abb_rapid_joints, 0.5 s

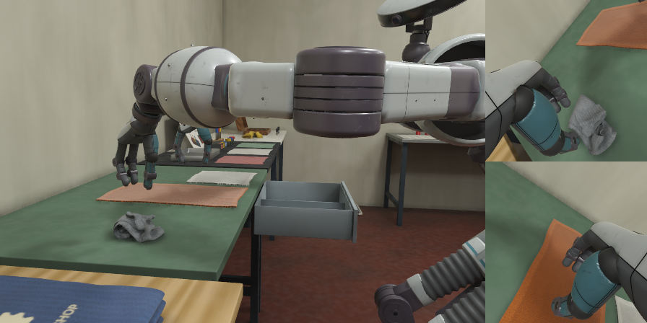R joints 114 42 -79 106 51 -81 66, 810 -113 947, 1 -1 -100, 100 -3 1, 60, tips 21 18 153, 30 98 155, 6 98 155. L joints 120 58 -86 98 83 -55 12, 821 265 951, 0 -1 -100, -86 50 0, 48, tips 21 -24 153, 30 -92 155, 6 -93 154. Torso joints 365. Base. Camera 384 1156 1149, 20 -97 -16, -98 -20 1
T_ROB_R: MoveAbsJ [113.7,41.7,-79.0,105.8,51.4,-81.3,65.5], vmax, fine, tool0;
T_ROB_R: g_MoveTo 60.0;
T_ROB_R: Set_thumb [21.3,17.7,153.2];
T_ROB_R: Set_index [29.8,98.0,154.8];
T_ROB_R: Set_middle [5.9,98.2,154.6];
T_ROB_L: MoveAbsJ [119.6,57.9,-86.1,97.6,82.6,-55.3,11.6], vmax, fine, tool0;
T_ROB_L: g_MoveTo 48.4;
T_ROB_L: Set_thumb [21.4,-23.7,153.0];
T_ROB_L: Set_index [29.8,-92.4,154.5];
T_ROB_L: Set_middle [5.9,-92.7,154.3];
Set_torso [364.7];
Set_base [0.0,0.0,0.0];

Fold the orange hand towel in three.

T_ROB_R: MoveAbsJ [113.7,41.6,-79.0,105.8,51.4,-81.3,65.5], vmax, fine, tool0;
T_ROB_R: g_MoveTo 60.2;
T_ROB_R: Set_thumb [21.3,17.8,153.2];
T_ROB_R: Set_index [29.8,97.8,154.7];
T_ROB_R: Set_middle [6.0,98.3,154.6];
T_ROB_L: MoveAbsJ [119.6,57.9,-86.1,97.6,82.5,-55.3,11.6], vmax, fine, tool0;
T_ROB_L: g_MoveTo 48.3;
T_ROB_L: Set_thumb [21.3,-23.9,153.0];
T_ROB_L: Set_index [29.1,-92.9,154.1];
Set_base [-13.2,31.4,-15.2];
